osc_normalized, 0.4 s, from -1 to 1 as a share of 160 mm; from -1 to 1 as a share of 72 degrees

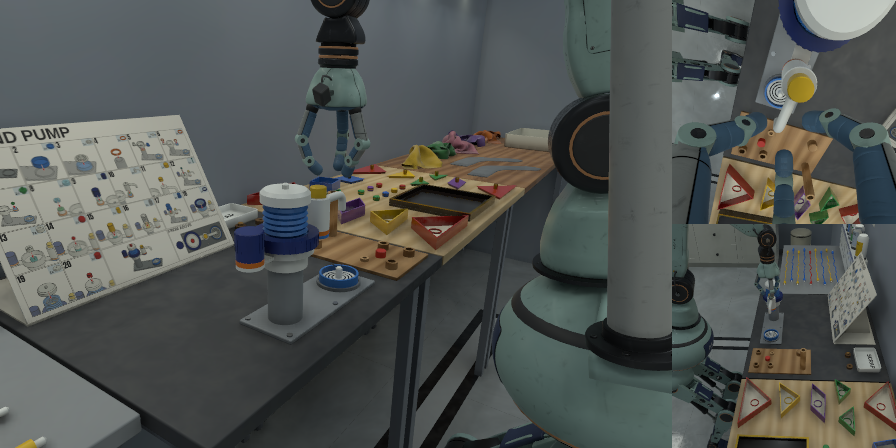R 323 64 226, 1 -1 -100, 98 -19 1, 38, tips 0 -26 146, 24 13 147, -24 14 146. Base. Camera -79 701 376, 50 -81 -31, -84 -54 4

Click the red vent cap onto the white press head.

[-0.005, -0.659, -0.208, 0.005, 0.010, 0.304, 1.00, 0.000, 0.064, -0.026, -0.071, -0.037, -0.031, 0.070, -0.037, -0.032, 0.000, 0.000, 0.000]
